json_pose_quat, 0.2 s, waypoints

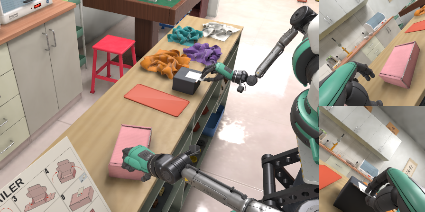R 446 -453 83, 78 -13 -62, 61 -11 79, 3, tips 15 35 125, 24 53 126, 6 54 126, -10 41 66, -22 39 60. L 573 251 141, 29 -17 -94, -79 51 -34, 56, tips 15 -11 124, 24 -82 125, 6 -82 125, -10 -40 66, -22 -39 60. Base. Camera 388 890 873, 16 -79 -59, -97 -23 5
{"right": {"position": [0.446, -0.453, 0.083], "rotation": [0.332, 0.688, 0.579, 0.285], "gripper": 0.003, "thumb": [0.015, 0.035, 0.125], "index": [0.024, 0.053, 0.126], "middle": [0.006, 0.054, 0.126], "ring": [-0.010, 0.041, 0.066], "little": [-0.022, 0.039, 0.060]}, "left": {"position": [0.573, 0.251, 0.141], "rotation": [0.087, -0.472, 0.865, -0.148], "gripper": 0.056, "thumb": [0.015, -0.011, 0.124], "index": [0.024, -0.082, 0.125], "middle": [0.006, -0.082, 0.125], "ring": [-0.010, -0.040, 0.066], "little": [-0.022, -0.039, 0.060]}, "base": [0.000, 0.000, 0.000]}

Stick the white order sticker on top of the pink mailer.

{"right": {"position": [0.446, -0.453, 0.082], "gripper": 0.000, "thumb": [0.016, 0.042, 0.123], "index": [0.023, 0.051, 0.124], "middle": [0.006, 0.050, 0.123], "ring": [-0.010, 0.041, 0.065], "little": [-0.021, 0.039, 0.060]}, "left": {"position": [0.574, 0.251, 0.141], "gripper": 0.055, "index": [0.023, -0.081, 0.125], "ring": [-0.010, -0.040, 0.065], "little": [-0.021, -0.039, 0.059]}}
